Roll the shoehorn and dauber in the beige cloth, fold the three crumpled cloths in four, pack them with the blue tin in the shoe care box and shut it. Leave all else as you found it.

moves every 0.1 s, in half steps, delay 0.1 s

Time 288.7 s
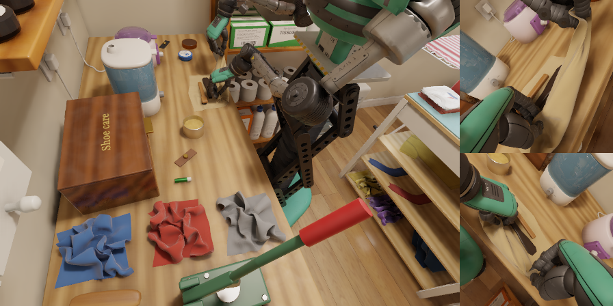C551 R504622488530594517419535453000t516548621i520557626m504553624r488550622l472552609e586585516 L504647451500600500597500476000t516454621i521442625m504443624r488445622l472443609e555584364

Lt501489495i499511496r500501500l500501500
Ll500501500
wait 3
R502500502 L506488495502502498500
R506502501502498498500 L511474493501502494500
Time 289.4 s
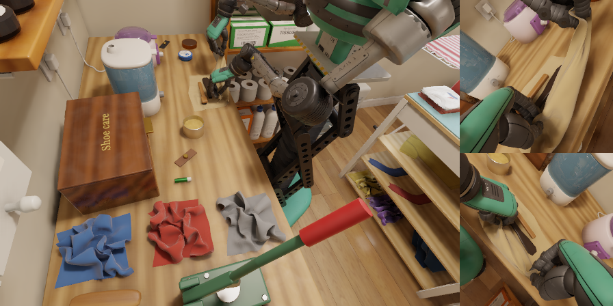C551 R504622488530594517419535453000t516548621i520557626m504553624r488550622l472552609e586585516 L505646451501600500597499475000t516454621i521442625m504443623r488446622l472444609e555584364

R508504501 L515468491501502492500
R510504501502496498500 L515468493501502492500e490492483
R510504503 L515468493501502492500
R508504503502498498500 L515468493501502492500
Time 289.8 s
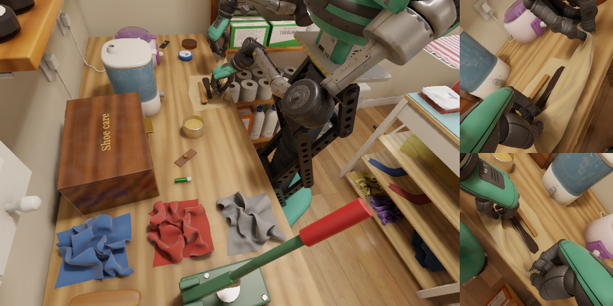C551 R506623489531593518420536452000t515548621i520557626m504553624r488550622l472552609e587585517 L508640449506600501596495474000t516454621i521442625m504443623r488446622l472444609e554583360

R508504503502498498500 L515468493501502492500
R508506503502496498500 L515472493501504490500
R513512505500498496500 L520484494501502488500
R515520505499498494500 L524496496503502488500
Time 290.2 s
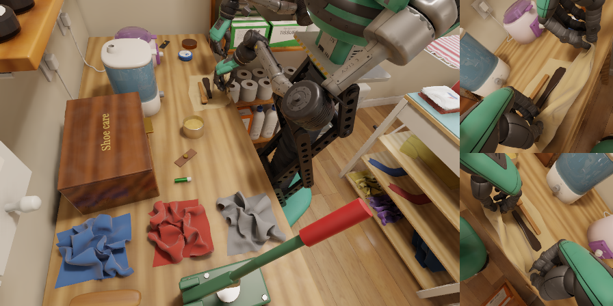C551 R508624490532593520422538451000t515548621i520557626m504553624r488550622l472552609e588584517 L511634448513599502595488472000t516454621i521442625m504443623r488446622l472444609e554582357

R516524504501500492500 L528504499503502486500
R515524505501498492500 L528506499503502486500
R515524507501498494500 L528506499503500486500
R515524507499498494500 L526508500501500486500
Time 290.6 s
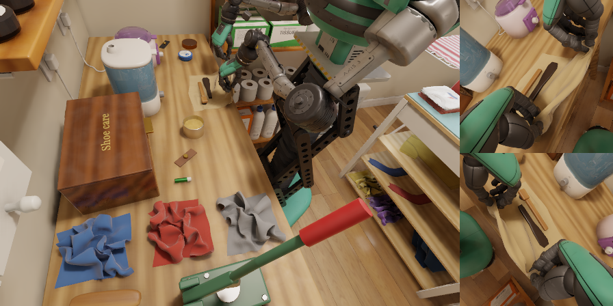C551 R511629491537591521424542450000t515548621i520557626m504553624r488550622l472552609e590583518 L517635448522597504594480471000t516454621i521442625m504443623r488446622l472444609e556583356

R517526506499500492500e509502493 L526506500501502486500
R516524504501500492500 L526508500503502486500
R515524505501500494500 L522512500503500490500
R510524503502500496500 L518518500501500492500
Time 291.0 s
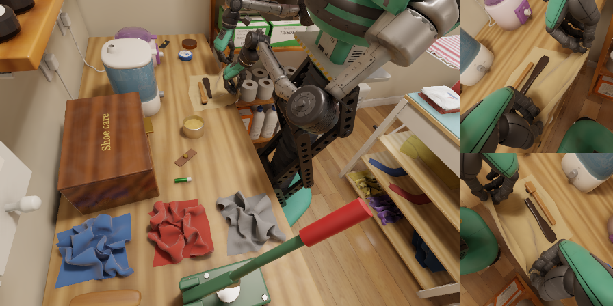C551 R514634492541589521426546450000t515548621i520557626m504553624r488550622l472552609e591584517 L523637448531595505591472470000t516454621i521442625m504443623r488446622l472444609e557584356

R510526503500502496500 L514520501499500494500
R510526503500502496500 L512520501499500494500
R508526503500500496500 L512520503502498496500
R508524503502500496500 L514520503502498496500
